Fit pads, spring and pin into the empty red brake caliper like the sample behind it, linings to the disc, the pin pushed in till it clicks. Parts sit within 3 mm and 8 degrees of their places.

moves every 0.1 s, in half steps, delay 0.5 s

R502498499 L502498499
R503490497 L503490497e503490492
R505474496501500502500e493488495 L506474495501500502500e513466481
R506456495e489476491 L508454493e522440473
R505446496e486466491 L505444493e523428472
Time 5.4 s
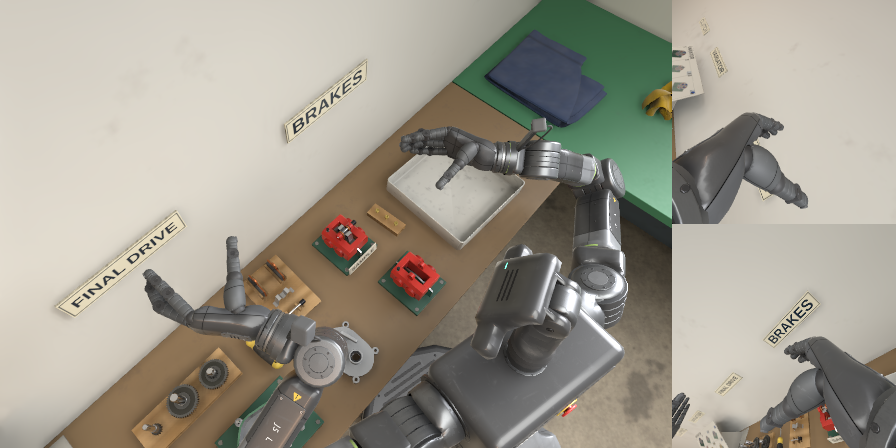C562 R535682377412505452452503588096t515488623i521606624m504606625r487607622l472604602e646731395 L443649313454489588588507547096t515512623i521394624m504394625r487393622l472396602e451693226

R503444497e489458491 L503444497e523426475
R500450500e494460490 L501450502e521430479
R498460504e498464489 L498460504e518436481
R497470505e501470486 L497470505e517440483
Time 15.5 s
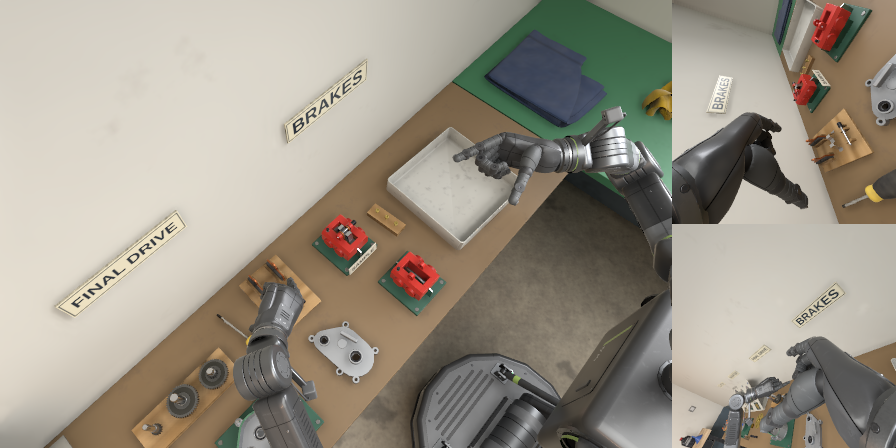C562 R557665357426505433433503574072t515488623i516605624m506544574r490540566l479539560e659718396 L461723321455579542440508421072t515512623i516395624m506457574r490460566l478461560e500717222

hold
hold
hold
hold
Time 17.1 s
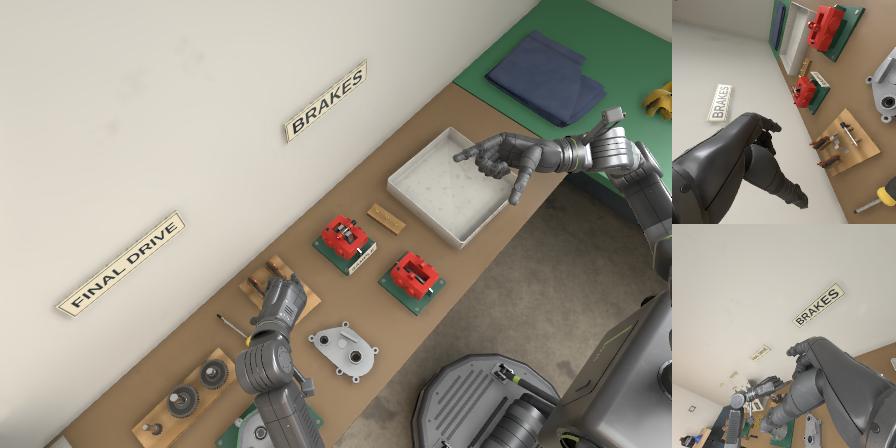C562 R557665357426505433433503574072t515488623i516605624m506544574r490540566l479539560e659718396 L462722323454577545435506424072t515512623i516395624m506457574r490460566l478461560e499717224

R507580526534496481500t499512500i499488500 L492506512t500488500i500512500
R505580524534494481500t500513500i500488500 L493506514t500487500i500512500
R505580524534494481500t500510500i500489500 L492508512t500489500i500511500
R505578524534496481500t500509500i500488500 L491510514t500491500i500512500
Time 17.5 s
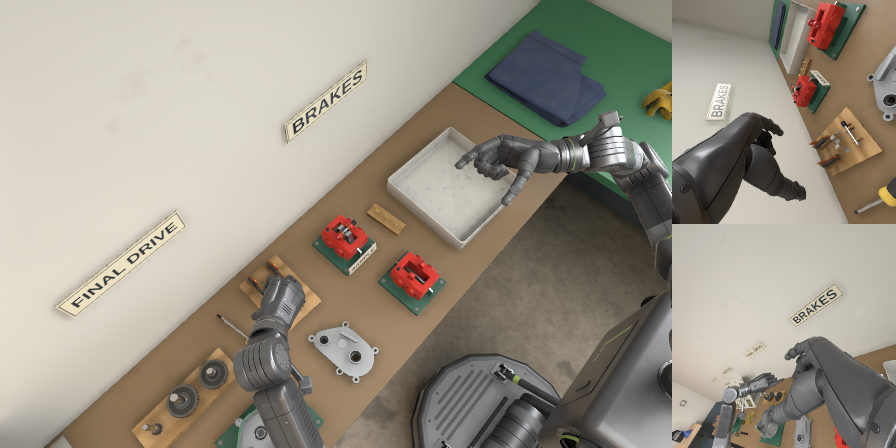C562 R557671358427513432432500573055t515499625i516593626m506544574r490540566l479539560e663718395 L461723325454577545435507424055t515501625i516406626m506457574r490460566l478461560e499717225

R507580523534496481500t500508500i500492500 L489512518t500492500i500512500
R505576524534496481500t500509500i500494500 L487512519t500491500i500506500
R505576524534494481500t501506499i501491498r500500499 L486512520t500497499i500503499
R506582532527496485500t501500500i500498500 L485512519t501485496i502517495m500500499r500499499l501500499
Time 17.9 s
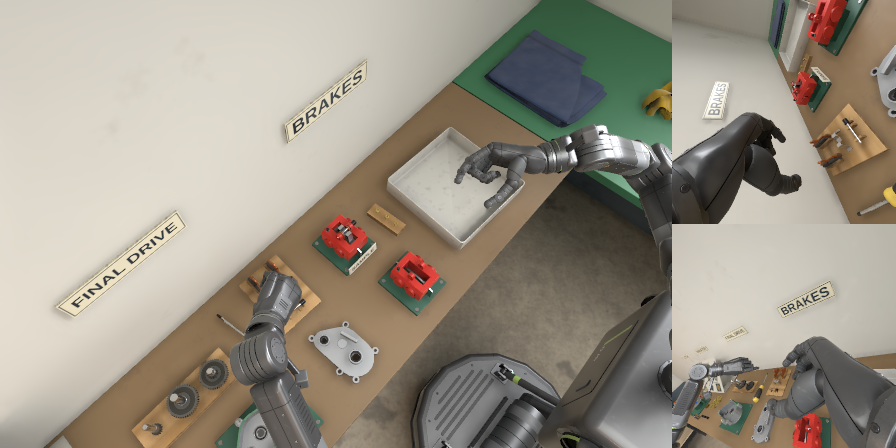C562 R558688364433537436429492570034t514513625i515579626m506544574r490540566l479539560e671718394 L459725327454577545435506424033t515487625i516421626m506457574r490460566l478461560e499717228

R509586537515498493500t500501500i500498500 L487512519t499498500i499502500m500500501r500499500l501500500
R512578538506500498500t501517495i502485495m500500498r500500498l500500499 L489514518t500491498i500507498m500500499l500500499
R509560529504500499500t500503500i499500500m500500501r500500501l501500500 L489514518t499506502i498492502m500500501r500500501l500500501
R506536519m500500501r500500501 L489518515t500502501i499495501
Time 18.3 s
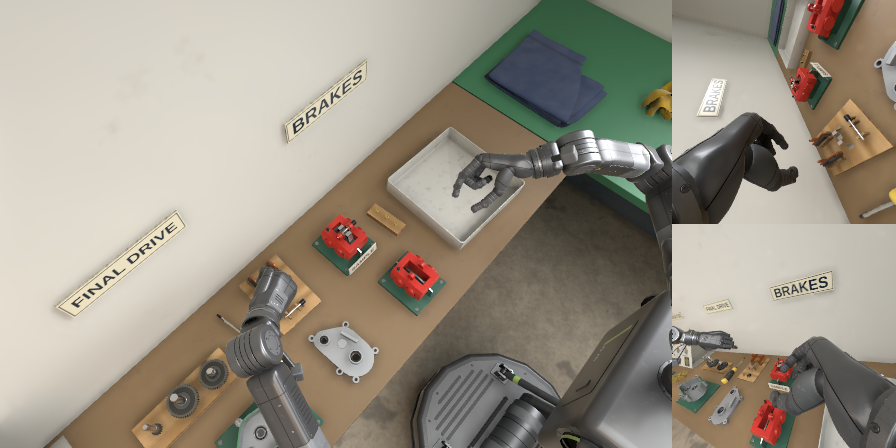C562 R560705370441559445425485565018t515523625i515569626m506543574r490540566l479539560e675718393 L457728331455577545435506424016t515477625i516434626m506457574r490460566l478461560e499718233

Rl500500501 L489520512
L489520512
L489522512l500500499
Ri500501500 L492520512
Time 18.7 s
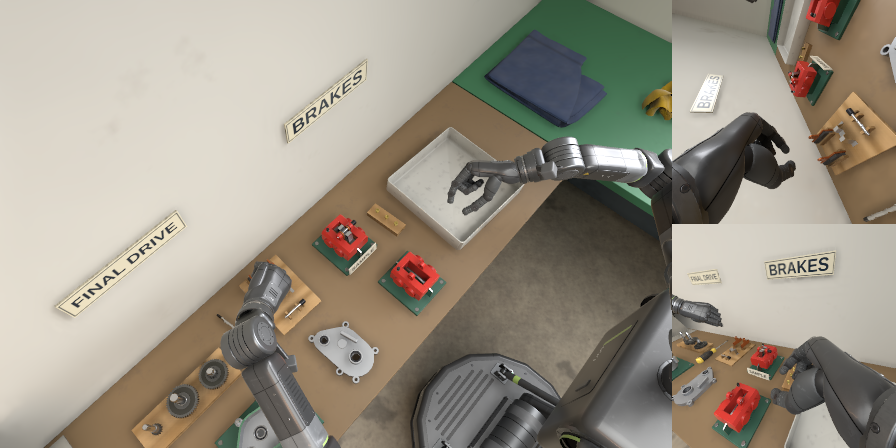C562 R561722377447570452423483561009t515529624i516562625m506543574r490540565l479539559e680720391 L453731335455577545435506424005t515469623i516441624m506457574r490459566l479461559e499719237

L493520514
L494518511
L494516508
L494514505
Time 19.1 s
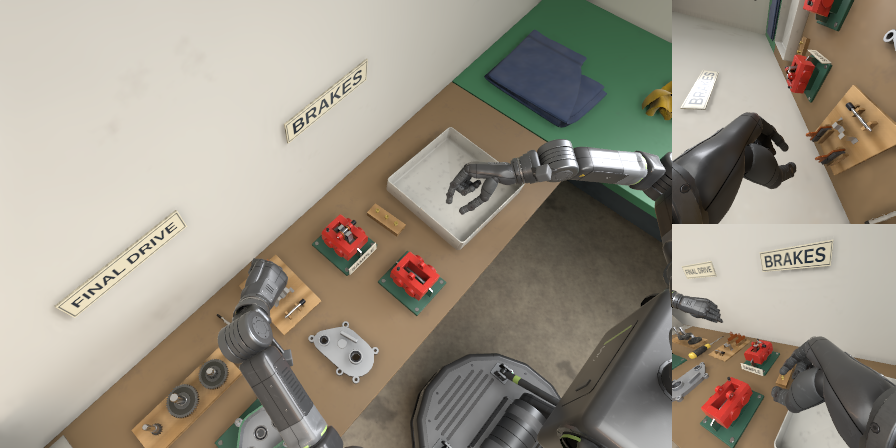C562 R561727380447571453423482561011t515528624i515565625m506544575r490540566l479539560e682721390 L451735338455577545435506424010t515471624i515436625m506457575r490460566l479461560e499720241

L495510504
L498510504
L498510504
L497510505
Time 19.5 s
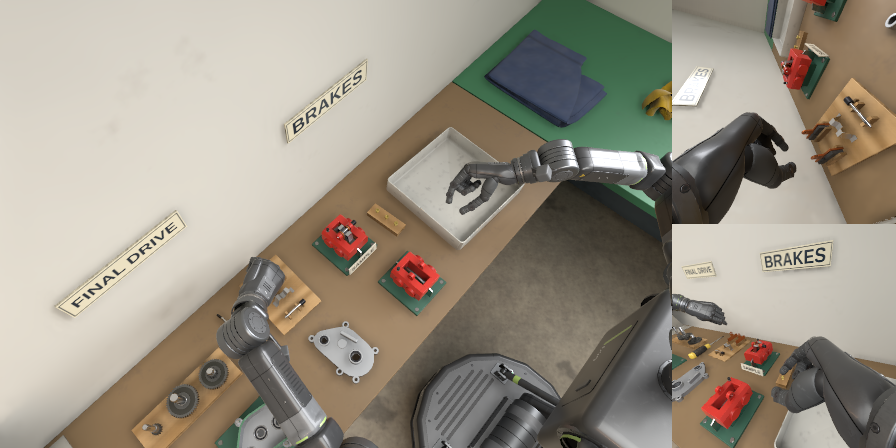C562 R561727380447571453423482561011t515528624i515565625m506544575r490540566l478539560e682721390 L449739341455577545435506424010t515471624i515436625m506457575r490460566l478461559e500721245

L495510504
L497506503
hold
L502498499
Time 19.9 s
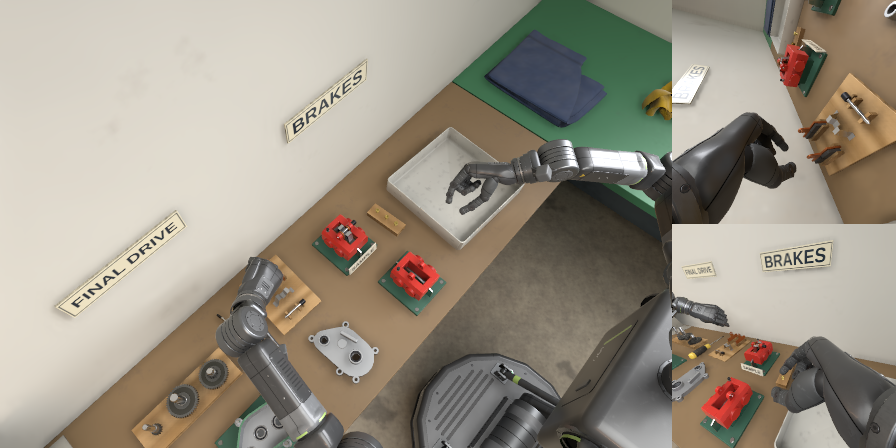C562 R561727380447571453423482561011t515528624i515565625m506544575r490540566l478539560e682721390 L448742342454577545435506424010t515471624i515436625m506457575r490460566l478461559e500721247

hold
hold
hold
hold
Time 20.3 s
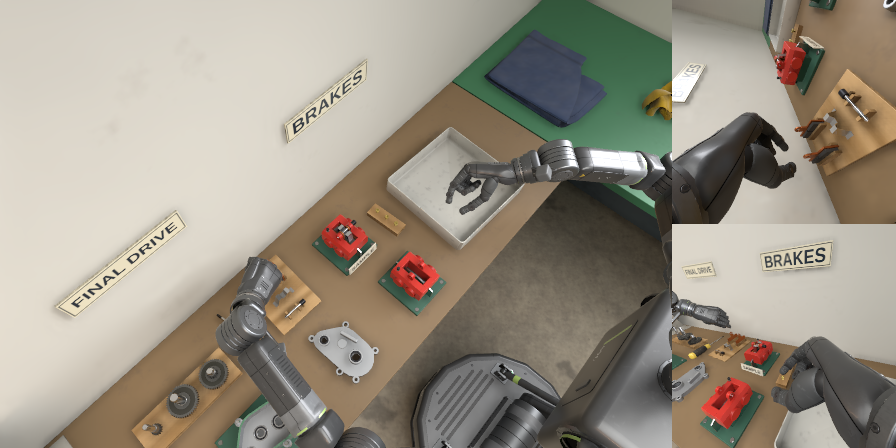C562 R561727380447571453423482561011t515528624i515565625m506544575r490540566l478539560e682721390 L447745344454577545435506424010t515471624i515436625m506457575r490460566l478461559e501722249

R503496497
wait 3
L495512504t500497500i500502500
L489526509t500495499i500503499m500500499r500500499
L489534509t500498500i500501500
L495530504t500497499i500502499
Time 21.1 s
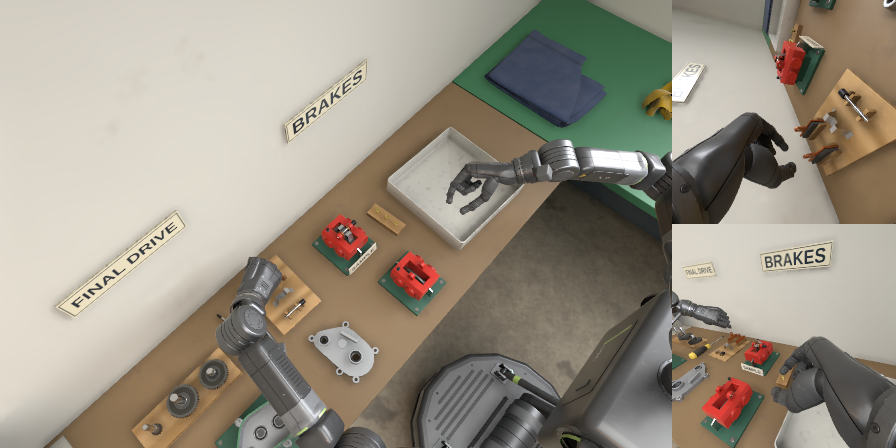C562 R562727380447571453423482561011t515528624i515565625m506544575r490540566l478539560e682721390 L447745344454577545435506424010t515471624i515436625m506457575r490460566l478461559e501722249

L502526499t501495499i501504499m500500497r500500497l501499498
L502518496t500501500i500499500m500500501r500500501l501500500
L500508497t500498500i500502500m500500499r500500499l501500500
Lt500497500i500502500m500500497r500499498l500500498
Lt500496499m500500497r500500497
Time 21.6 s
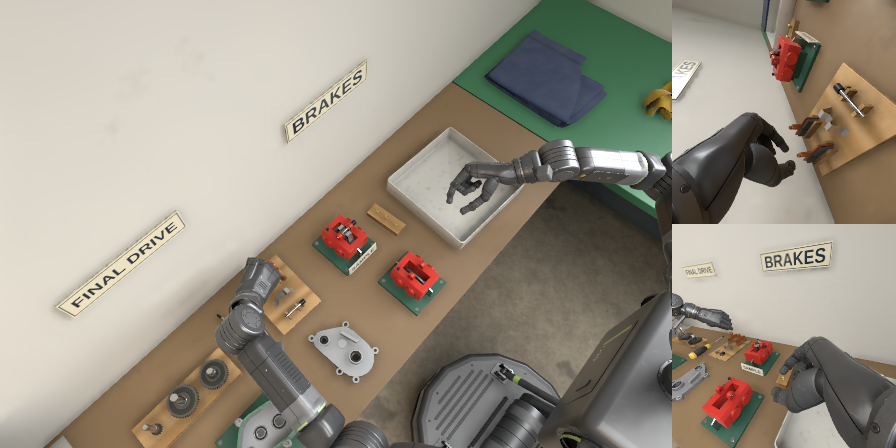C562 R562727380447571453423482561011t515528624i515565625m506544575r490540566l478539560e682721390 L445749345454577545435506424005t515468624i515439625m506457574r490460566l478461559e502722252

L502496499t500501501i500500501m500500502r500500502l500500501
R500498497 Lt500499501i500500501
Li500501501
Lt500496500i500504500l500500501
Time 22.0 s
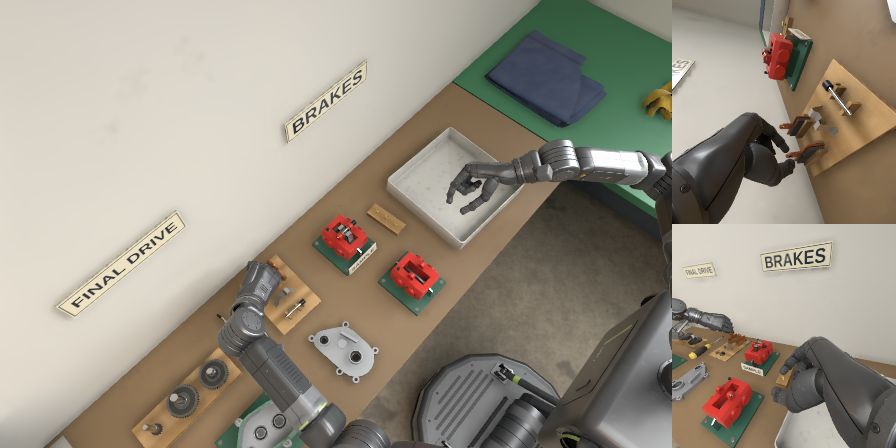C562 R562727379447571453423482561011t515528624i515565625m506544575r490540566l478539560e682720390 L445754345454577545435506424003t515466624i516439624m506457574r490460565l479461559e502724252

Lt499495500i500504500
Li500504500
Lt500499500
Lt501496498i501505498m500500499r500500499l500500499
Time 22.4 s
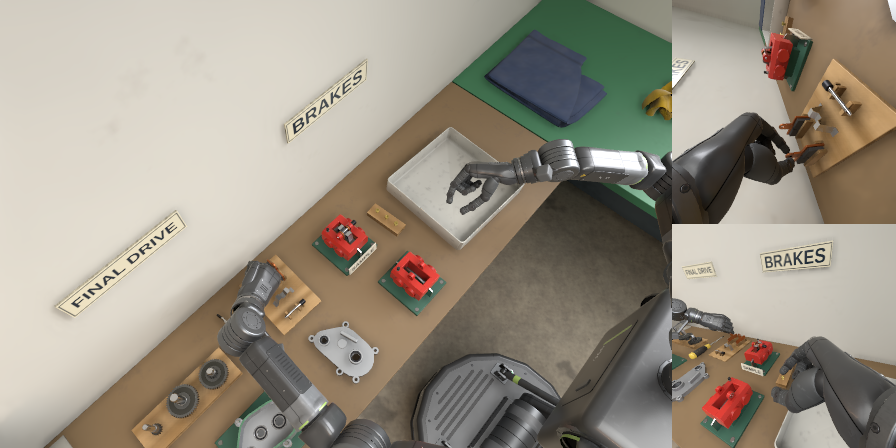C562 R562727380447571453423482561011t515528624i515565625m506544575r490540566l478539560e682721390 L445754345454577545435506424000t515464624i516441625m506457573r490460565l479461558e502724252

Lt501494497i501506497m500500497r500500497l500500497
Lt501492498i501507498l501500497
Lt501492498m500500497r500500497
Lm500500497r500500497l501499498
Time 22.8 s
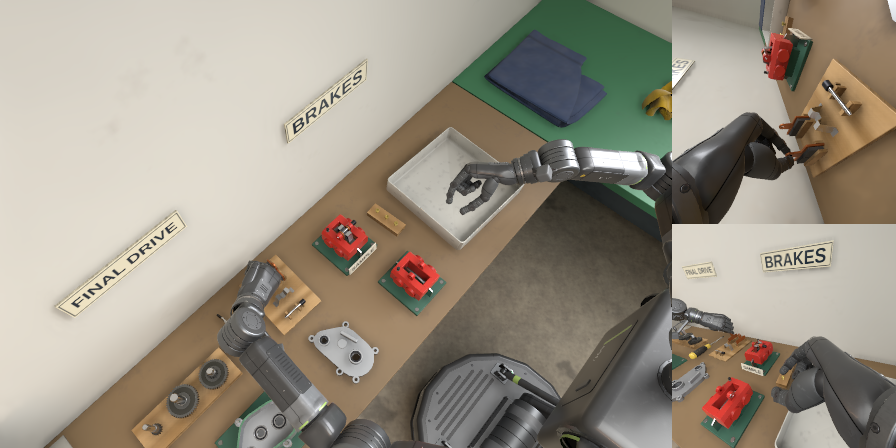C562 R562727379447571453423482561011t515528624i515565625m506544575r490540566l478539560e682721390 L445754345454577545435506424000t515460625i516444626m506457574r490459566l479461559e502724252

L502488499m500500497l500500498
L502474499m500500497r500500497l500500498
L506452500
L514436498m500500497r500499498l500499498e488476489
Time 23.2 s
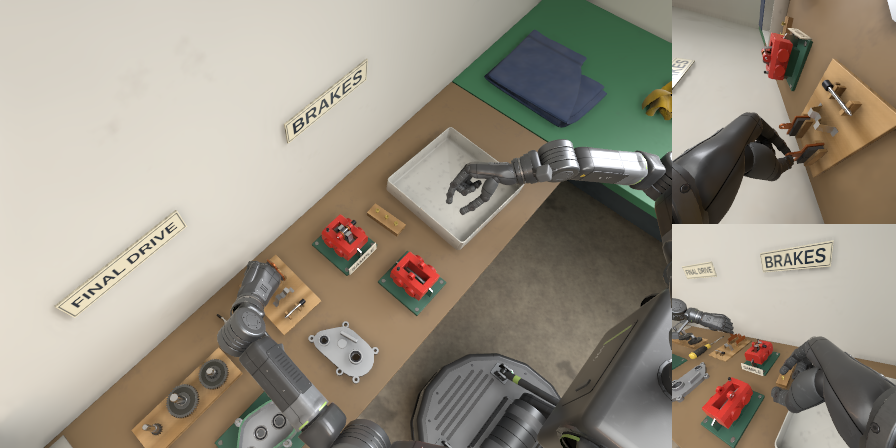C562 R562727379447571453423482561011t515528624i515565625m506544575r490540566l478539560e682721390 L445754345454577545435506424000t515460624i516445625m506456572r490459564l479461557e502724252

L538430498e488480474
L568432499499500498500
L594444501500500497500
L605458502503498497500
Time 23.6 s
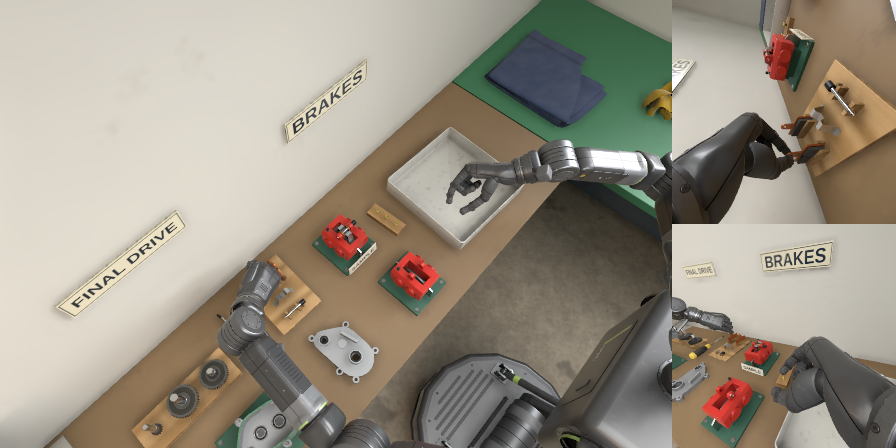C562 R562727379447571453423482561011t515528624i515565625m506544575r490540566l478539560e682721390 L445752345454577545435506424000t515460624i516445626m506456568r490460561l479461555e502724252

L608470502503498497500
L610478502503500497500
L612482501502500496500
L612484501502498496500
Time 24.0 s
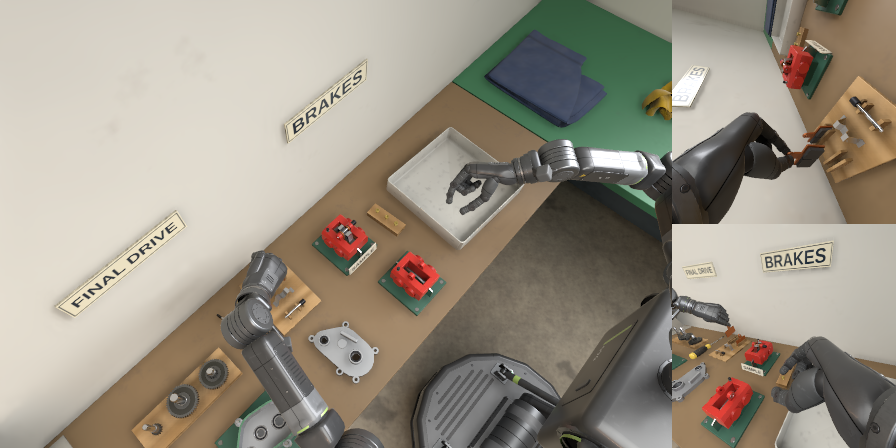C562 R562727379447571453423482561011t515528624i515565625m506544575r490540566l478539560e682720390 L452739345454577545436506424000t515460624i516445626m506456565r490459559l479460553e500720247

L613486502505498496500
L613490502
L612494501503500497500
L613496502502500496500
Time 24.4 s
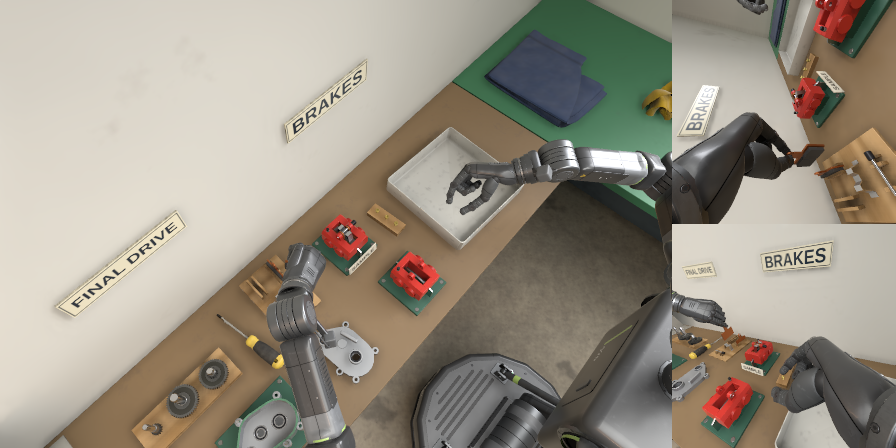C562 R562727379447571453423482561011t515528624i515565625m506544575r490540566l478539560e682721390 L474733346455577545437508423000t516460624i516445626m506456565r490459559l479460553e500723239

L613496502
L612498501502500496500
L608500499
L597500498503498497500
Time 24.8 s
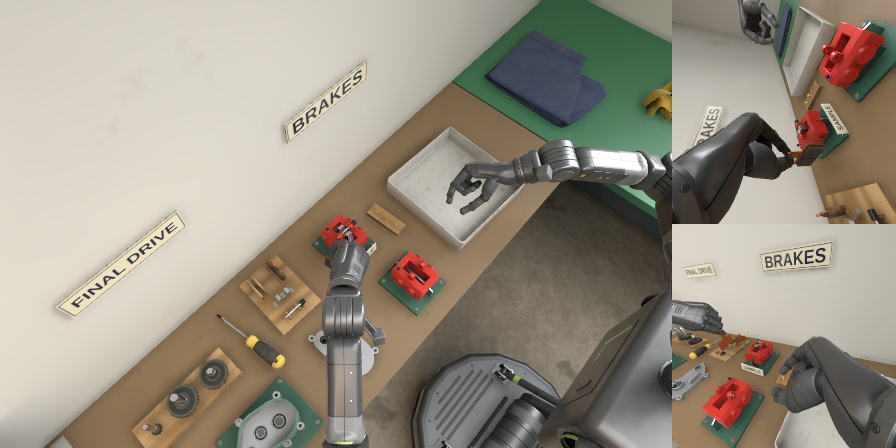C562 R562727379447571453423482561011t515528624i515565625m506544575r490540566l478539560e682721390 L496730347456577547438511423000t516460624i516445626m506456565r490459559l479460553e501725237

L579502500
L564506500
L541508499
hold
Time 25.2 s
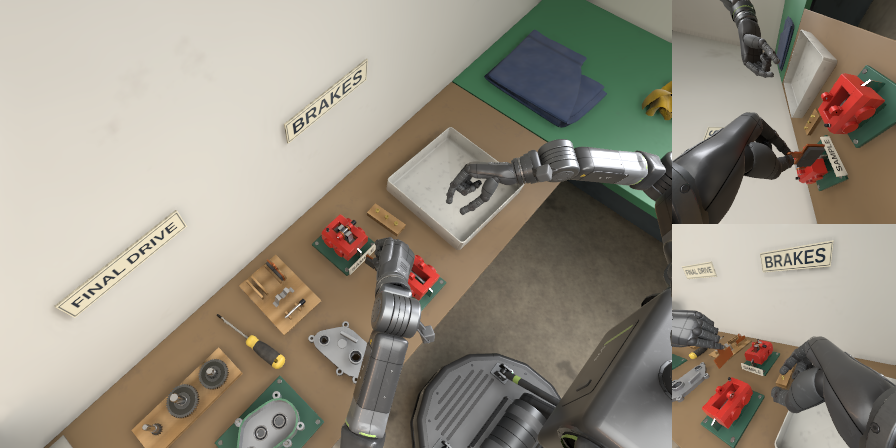C562 R562727380447571453423482561011t515528624i515565625m506544575r490540566l478539560e682721390 L519730348457577547438513423000t516460624i516445626m506456565r490459559l479460553e503729241

L503500497
hold
L500498497
hold
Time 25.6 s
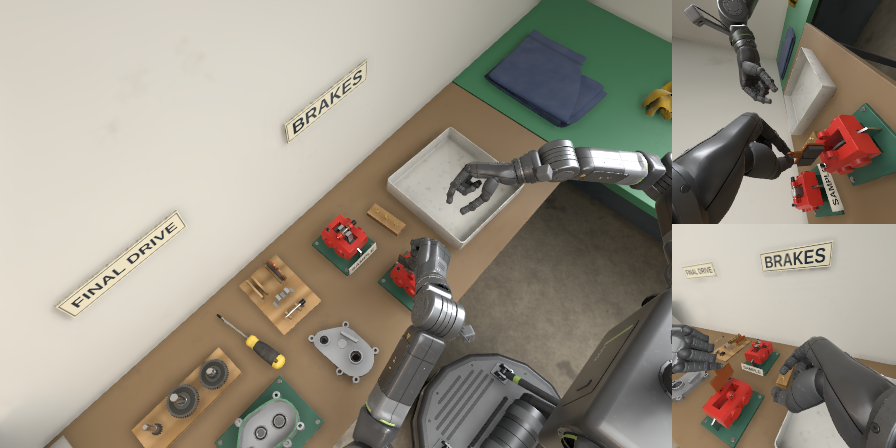C562 R562727380447571453423482561011t515528624i515565625m506544575r490540566l478539560e682721390 L536731348457577548439515422000t516460624i516445626m506456565r490459559l479460553e505733249

hold
L499498496
hold
hold
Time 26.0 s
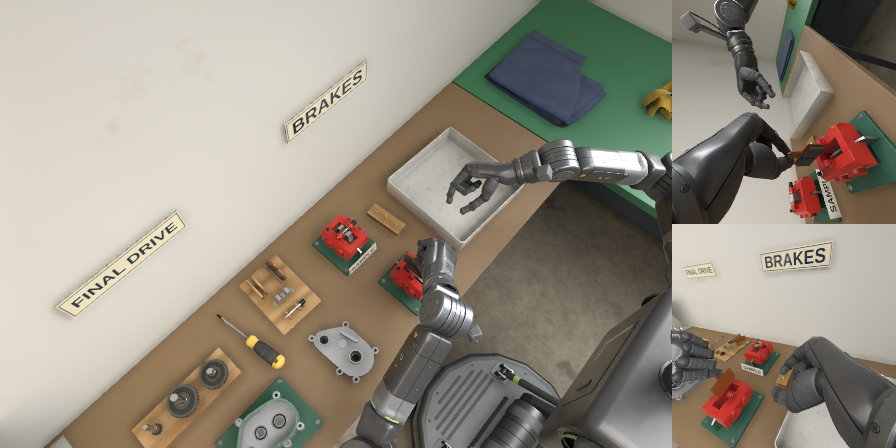C562 R562727380447571453423482561011t515528624i515565625m506544575r490540566l478539560e682721390 L538732349458577548439515422000t516460624i516445626m506456565r490459559l479460553e506733250

L500498497
hold
hold
L498510494505514493500
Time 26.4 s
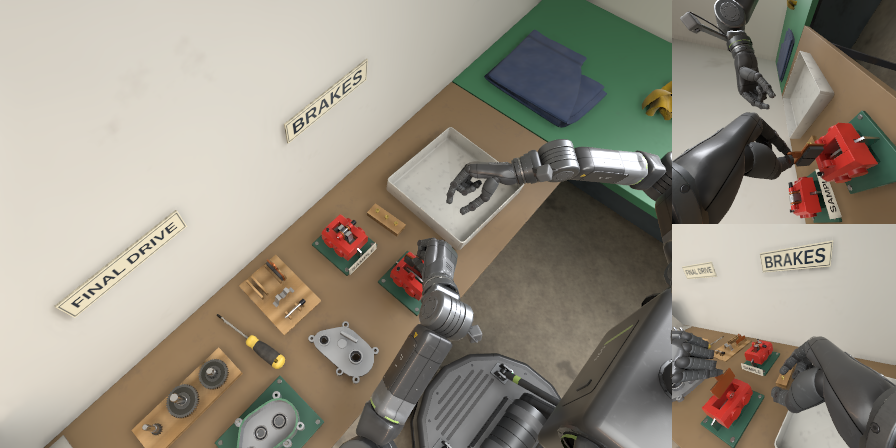C562 R562727380447571453423482561011t515528624i515565625m506544575r490540566l478539560e682721390 L538732348458577548439515422000t516460624i516445626m506456565r490459559l479460553e506733250

L496520493509526489500
L495522491512522495500
L500514494510508502500
L505512496507500505500
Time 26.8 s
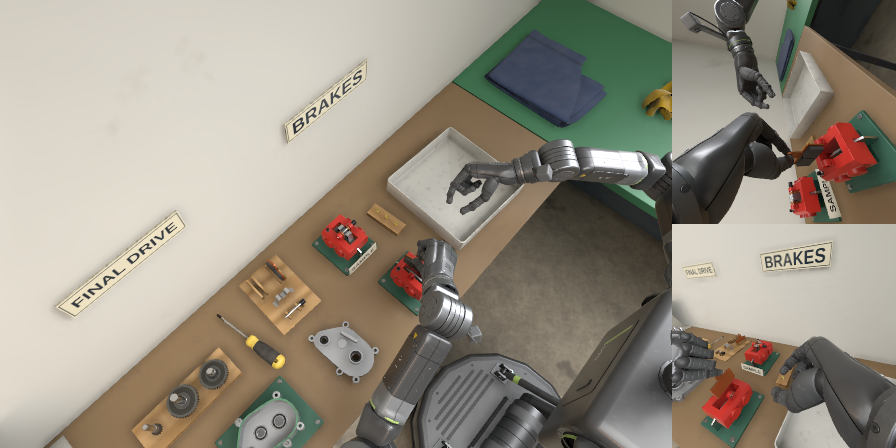C562 R562727380447571453423482561011t515528624i515565625m506544575r490540566l478539560e682721390 L538732348458577548439515422000t516460624i516445626m506456565r490459559l479460553e506734249

L503508497507500505500t500494498i501508497m500499500r499499499l500499500
L505506493507500505500
L506502492
L509500489
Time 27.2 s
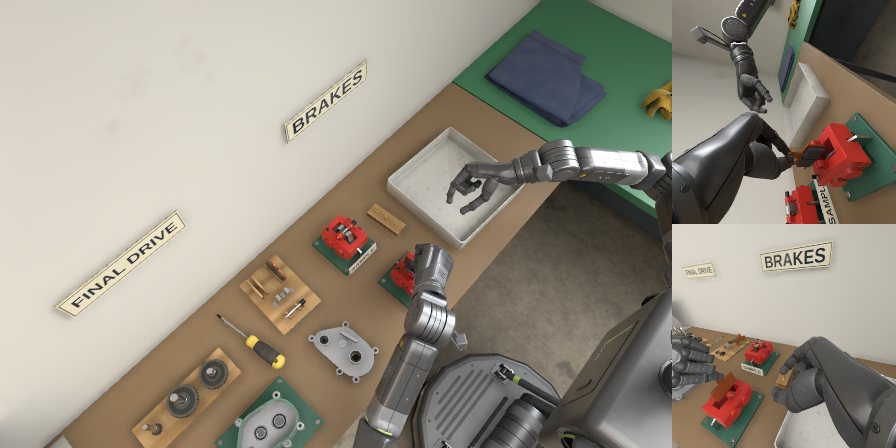C562 R562727379447571453423482561011t515528624i515565625m506544575r490540566l478539560e682721390 L538736348467576556431521431000t516460624i516445626m506456565r490459559l479460553e506735242

L509500489503500500500
L508502493503500497500
L503504497502500496500
L500506503501500492500
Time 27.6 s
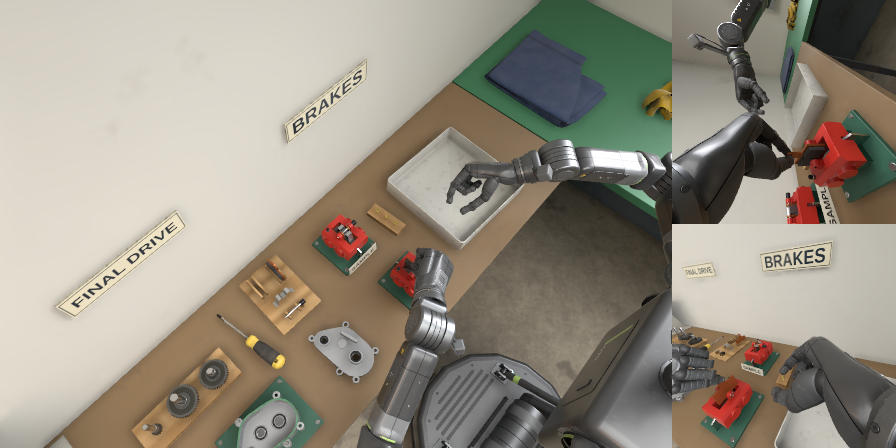C562 R562727380447571453423482561011t515528624i515565625m506544575r490540566l478539560e682721390 L538738348465572560430522432000t515460625i516446626m506456565r490458558l478459553e507738239

L498506507499500487500
L497506508498502486500
L497506505495502488500
L498508504492502494500
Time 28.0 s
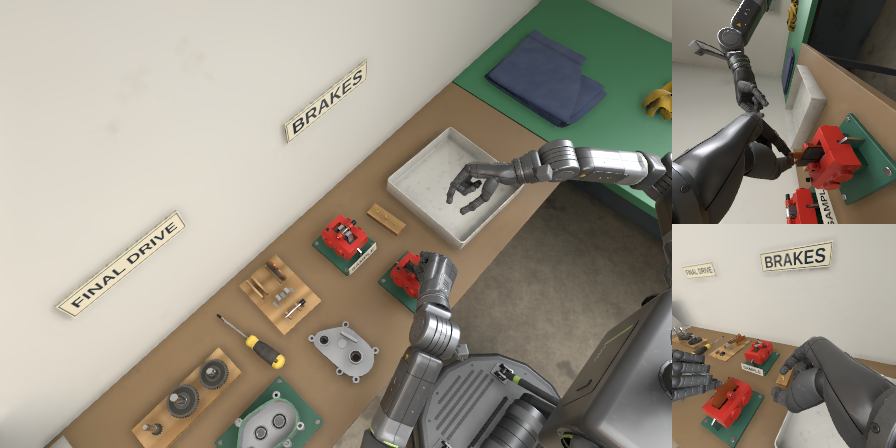C562 R562727379447571453423482561011t515528624i515565625m506544575r490540566l478539560e682721390 L540738346465571561430523432000t515460625i516446625m506455565r490458558l478459553e508739238

L500510503492502499500
L501510504490502506500
L503508503486500512500
L505506503485500516500
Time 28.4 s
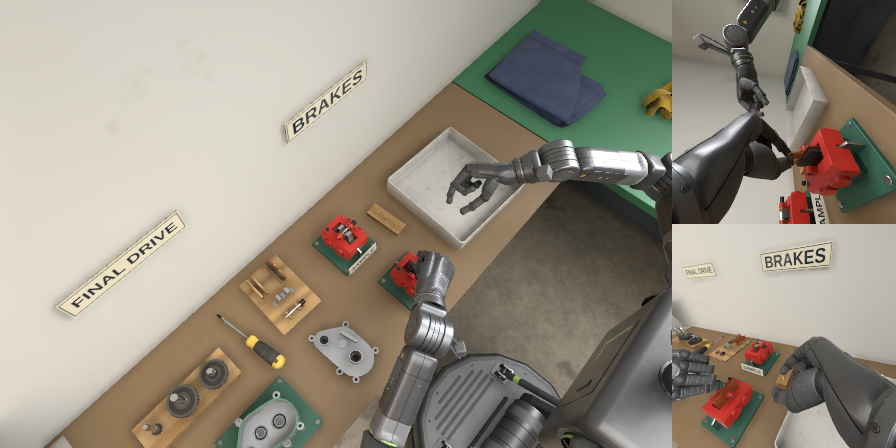C562 R562727379447571453423482561011t515528624i515565625m506544575r490540566l478539560e682721390 L540740348470574561432528432000t515460625i516446625m506455565r490458558l478459553e509740237

L507506505485500516500
L507504505488500513500
L505502503489500509500
hold
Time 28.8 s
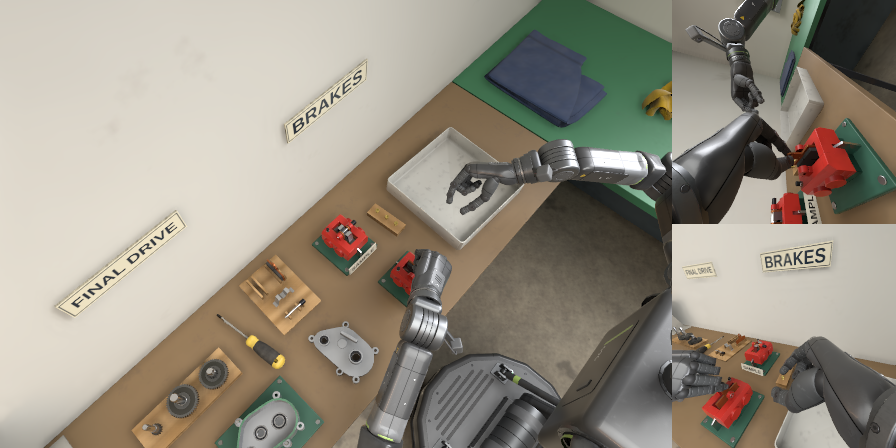C562 R562727379447571453423482561011t515528624i515565625m506544575r490540566l478539560e682721390 L540743349472578556431525432000t515460625i516446625m506455565r490458558l478459553e508739240

hold
Lt501493498i501506498
hold
hold
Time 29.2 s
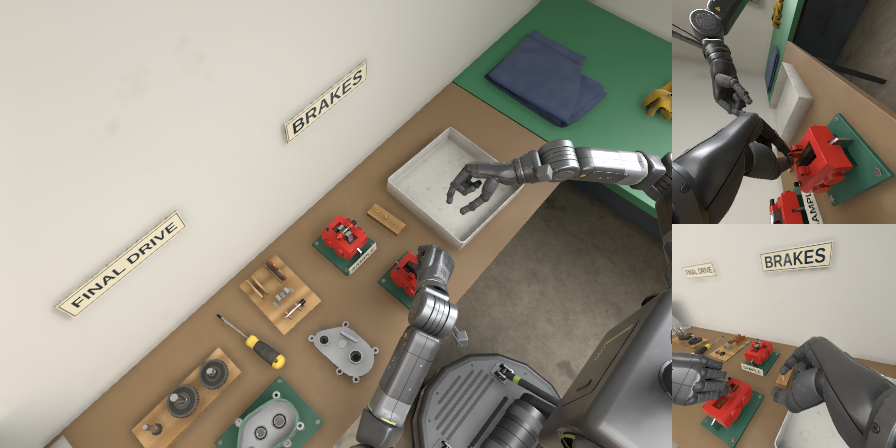C562 R562727380447571453423482561011t515528624i515565625m506544575r490540566l478539560e682721390 L540744350464580548429510430000t515460625i516446625m506455565r490458558l478459553e507736247

Lt500496499i500503499
Lt499500500i500501500
Lt500501500i500499500
Lt500502500i500498500
Lt500502500i500497500
Lt500503500i500496500
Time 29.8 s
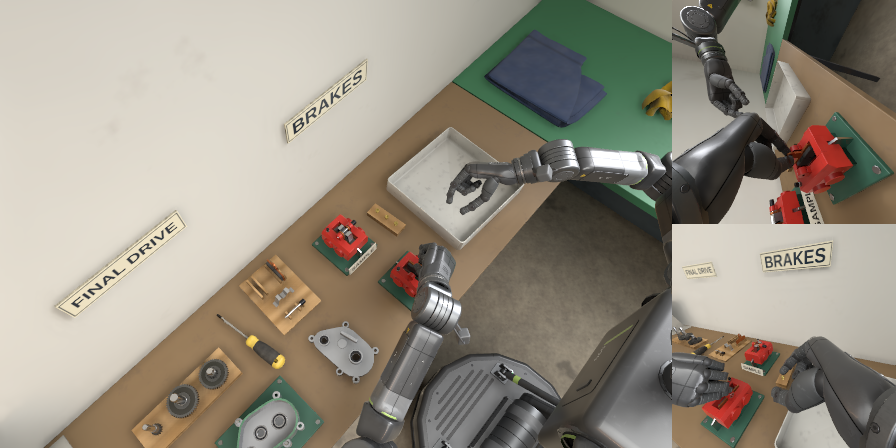C562 R562727380447571453423482561011t515528624i515565625m506544575r490540566l478539560e682721390 L541745350462580546429507430000t516460625i516446625m506455565r490458558l478459553e507735249

Lt500505500i499492500m500501503r500500502l500501502
Li499491500m500501505l500502503
Li499492500m500499504r501503504l500501502
L500498497i499496500m500499503r500502504l500500502
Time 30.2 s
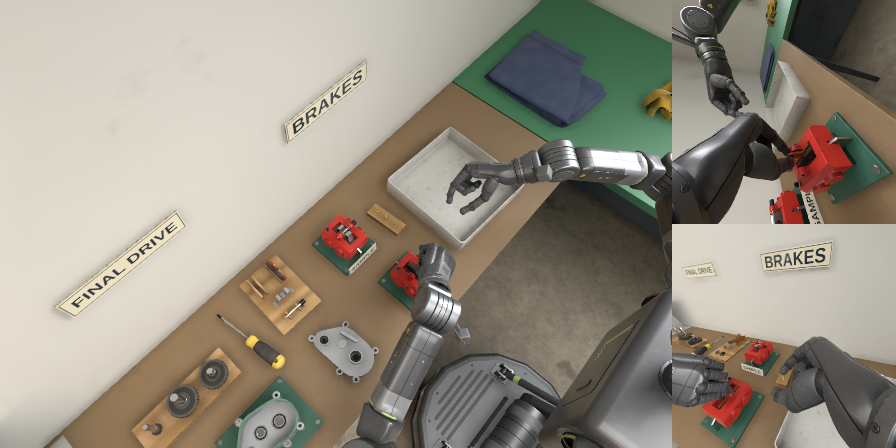C562 R562727380447571453423482561011t515528624i515565625m506544575r490540566l478539560e682721390 L541745350462580546429507430000t515462625i516446625m506455565r490458558l478459553e507735249

L500484497i500501500m500500502l501500502
L500462497m500500502r500500502
L493450498503494497500i500503500m500500502r500500502l500500502
L483460499508484493500r500500502l500500502
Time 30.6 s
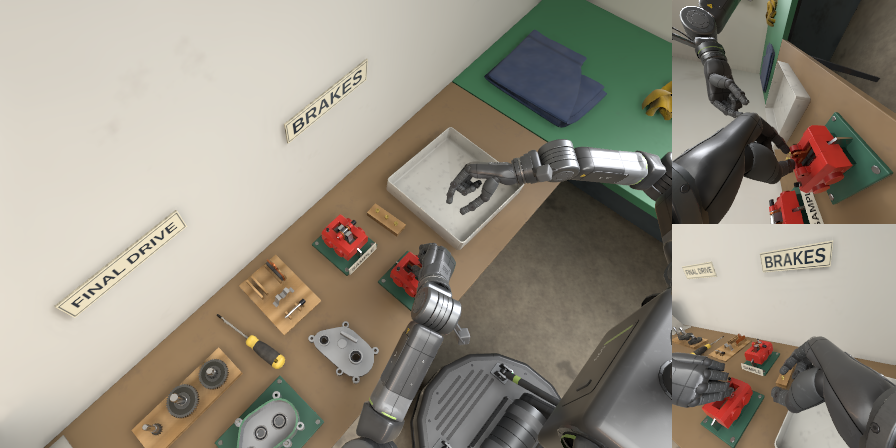C562 R562727380447571453423482561011t515528624i515565625m506544575r490540566l478539560e682721390 L541745350463581546429507430004t515467625i516439625m506456568r490458560l478460554e507736249

L473476500511476488500
L469488501512470484500m500501501
L463494500514468483500t500503499i500497500
L453494501514468483500l501501501
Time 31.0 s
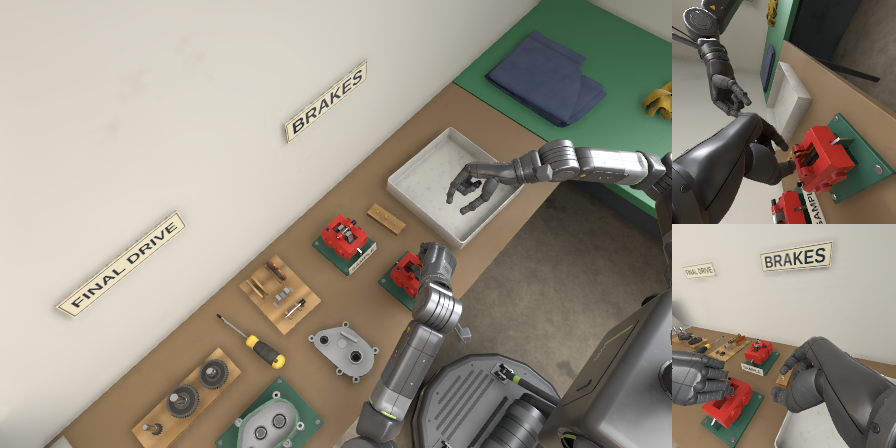C562 R562727380447571453423482561011t515528624i515565625m506544575r490540566l478539560e682721390 L541742350463581546429507430006t515468625i515437625m507456572r490460564l479460557e507734250

L452494499515466484500m500500501
L463496500515466484500t500501500
L474496501515468484500
L476496500514468483500
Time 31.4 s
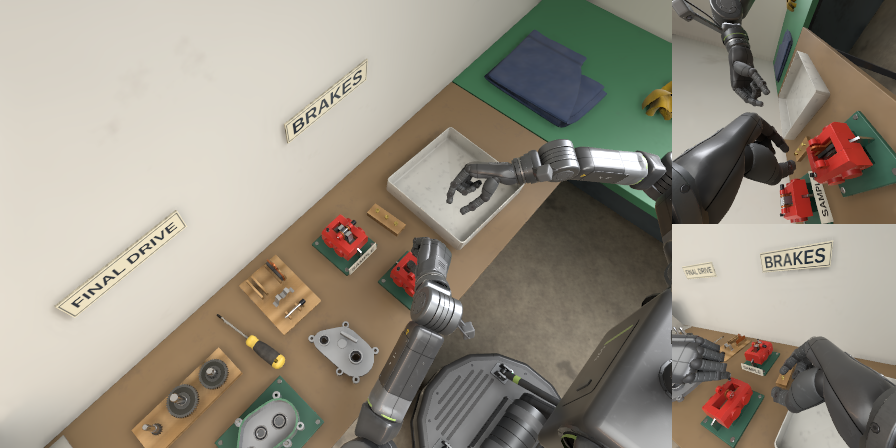C562 R562727380447571453423482561011t515528624i515565625m506544575r490540566l478539560e682721390 L536736350462581545441517421006t515468625i515439625m507456573r490460566l478460559e507735249

L476496500512468484500
L473496500512466484500
L472496501515466484500
L470496499515468484500
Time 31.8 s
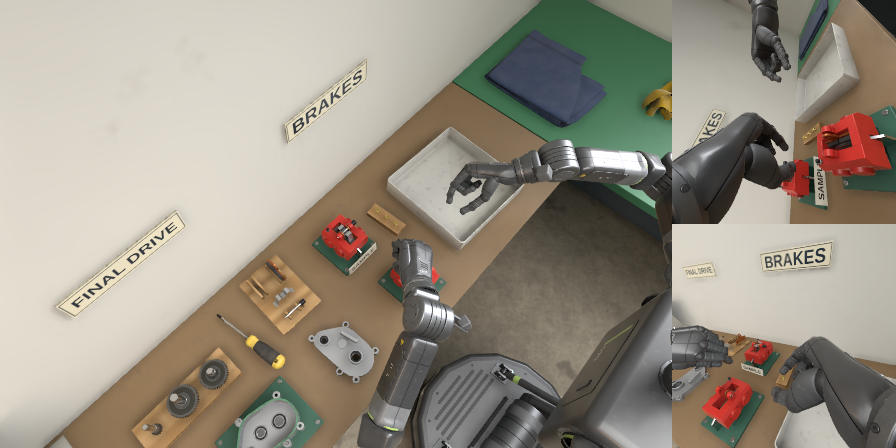C562 R562727379447571453423482561011t515528624i515565625m506544575r490540566l478539560e682721390 L527736351461581545464531412009t515470624i515436625m507456574r490460566l479461560e509740245

L470496499514468483500
L469496501512468484500
L469496501512468484500
L467498499512468484500
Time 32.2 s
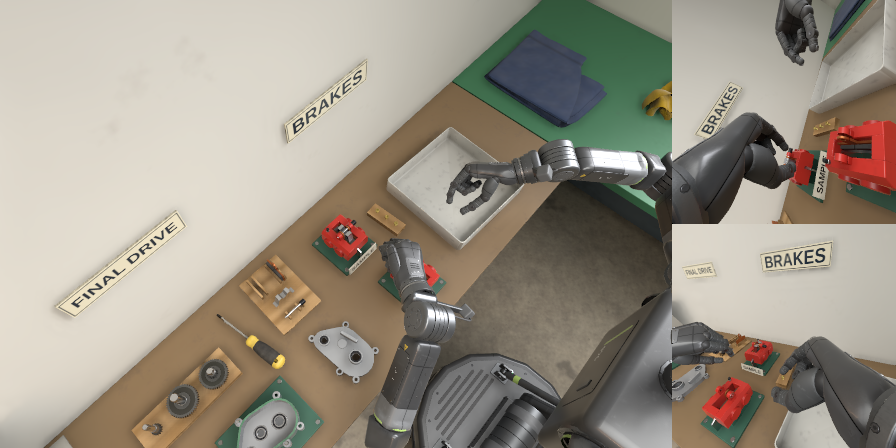C562 R562727380447571453423482561011t515528624i515565625m506544575r490540566l478539560e682721390 L522735351461581543489542410010t515471624i515436625m507456574r490460566l479461560e514746246

L466496500515466484500
L469498501515466484500
L469498501515466484500e524514524
L467498499514468483500
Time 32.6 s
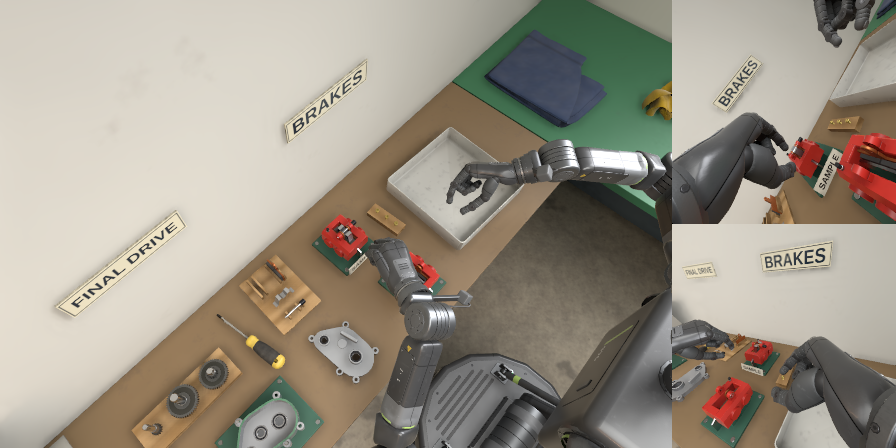C562 R562727379447571453423482561011t515528624i515565625m506544575r490540566l478539560e682721390 L516735351461582543515551415010t515471624i515436625m507456574r490460566l479461560e519752248

L467500499512468484500
L469500501512468484500
L469500501514466483500
L470500499514468483500e516502528
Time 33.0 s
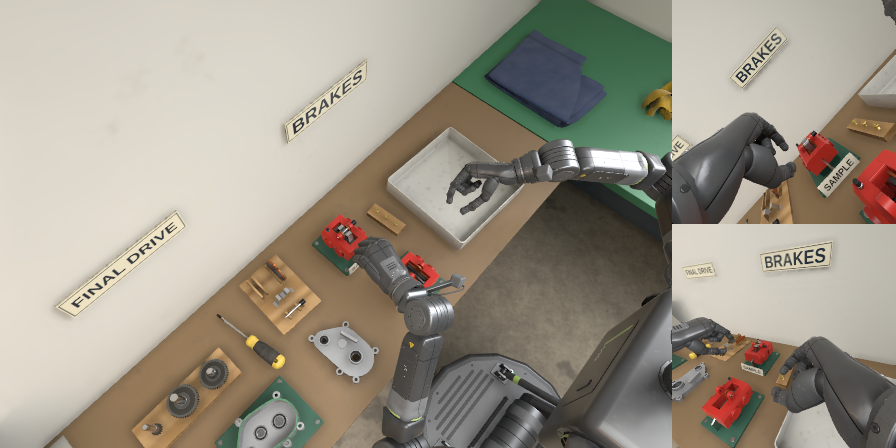C562 R562727380447571453423482561011t515528624i515565625m506544575r490540566l478539560e682721390 L509735352461582542539556427010t515471624i515436625m507456574r490460566l479461560e525756252

L470502499512468484500e501494523
L467502499514466485500e490484519
L467502499515466484500e486482517
L469502501514468483500e485480519
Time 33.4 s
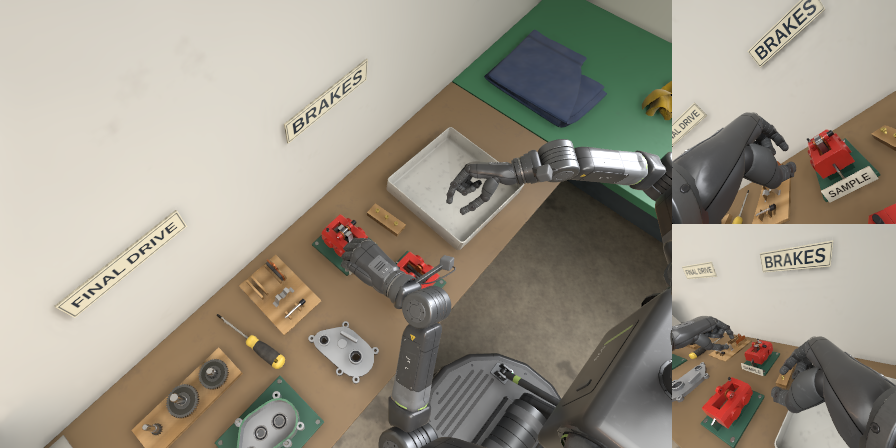C562 R562727380447571453423482561011t515528624i515565625m506544575r490540566l478539560e682721390 L503735352462583541561556444010t515471624i515436625m507456574r490460566l479461560e529758257

L470504499514468483500e484478522
L470504499512468484500e486478520
L470504499514468483500e486476520
L470504499514468483500e493480525
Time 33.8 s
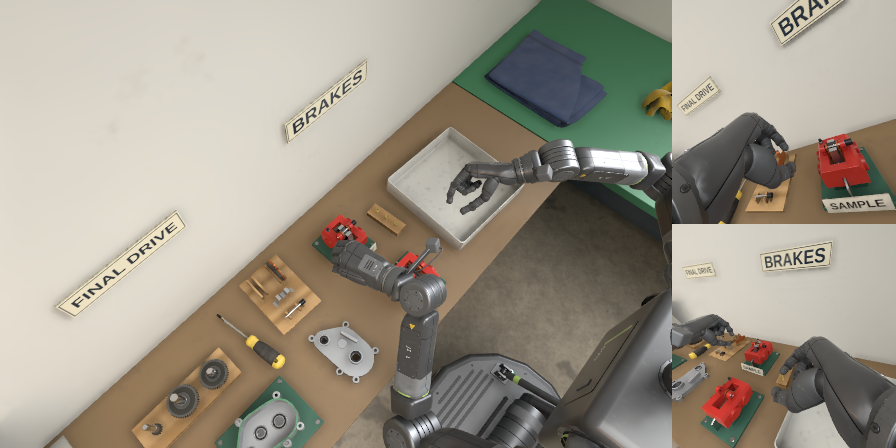C562 R562727380447571453423482561011t515528624i515565625m506544575r490540566l478539560e682721390 L497736353462584540578552465010t515471624i515436625m507456574r490460566l479461560e530757262

L472504498514468483500e504486529
L472504498512466484500
L473504500512466484500
L475504498514468483500
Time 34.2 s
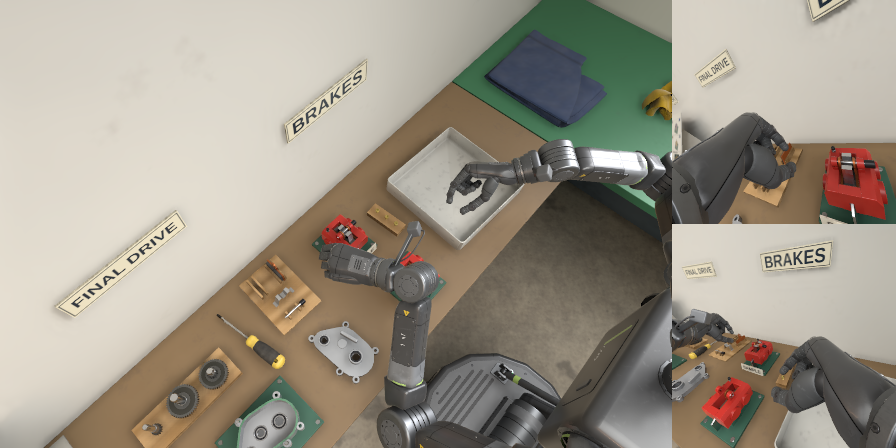C562 R562727380447571453423482561011t515528624i515565625m506544575r490540566l478539560e682721390 L490737353463584540589544489010t515471624i515436625m507456574r490460566l479461560e527753266

L475504498514468483500
L475506498514468483500
L470506499514466485500
L460508500514468485500
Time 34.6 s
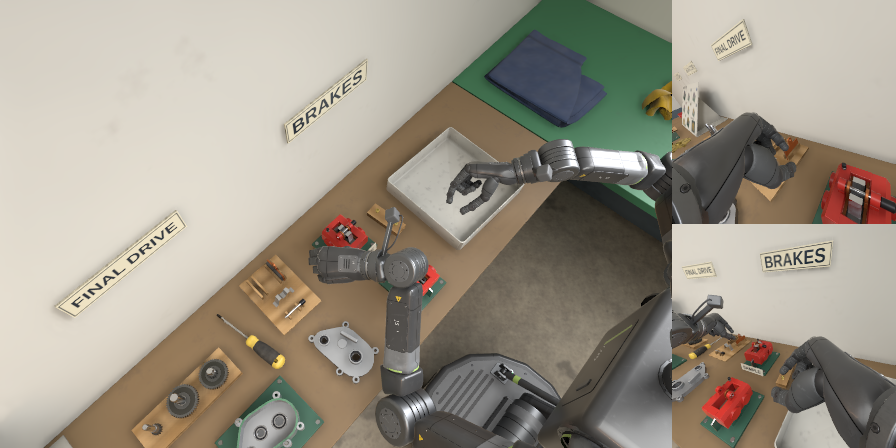C562 R562727380447571453423482561011t515528624i515565625m506544575r490540566l478539560e682721390 L484738353464585539593533514010t515471624i515436625m507456574r490460566l479461560e528750272

L453512501514468483500
L452514499514468483500
L455514500514468483500e490462525
L457514500512468484500e479458518
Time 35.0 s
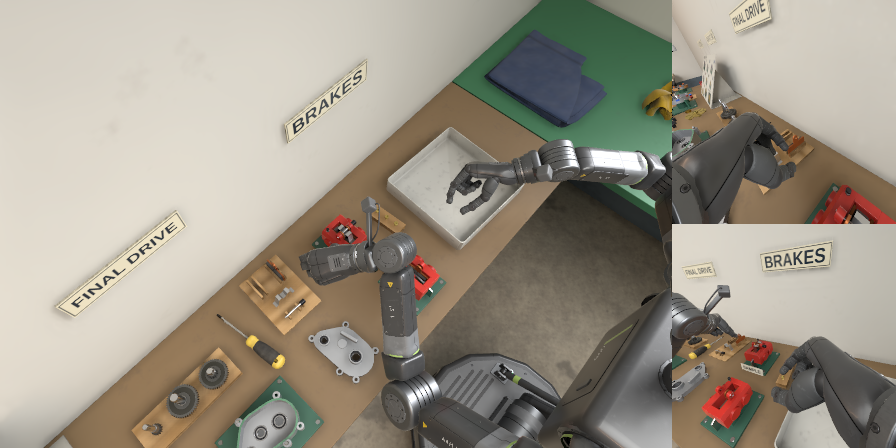C562 R562727380447571453423482561011t515528624i515565625m506544575r490540566l478539560e682721390 L479740354466585540591519538010t515471624i515436625m507456574r490460566l479461560e531747279

L462510499512472487500e478458514
L472510498509478489500e485468510
L483502499508488493500e490478506
L495500497503494497500
